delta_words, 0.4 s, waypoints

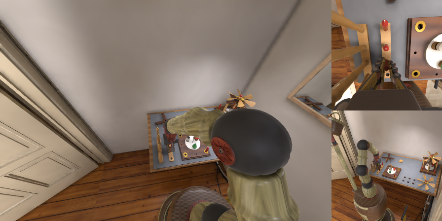R 33 764 351, 0 100 1, 99 0 15, 11. Base. Camera 825, 0 72 69, 100 0 0

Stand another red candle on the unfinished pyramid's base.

R right 3 up 34 away 1 tipaway 0 close 11 B500500500
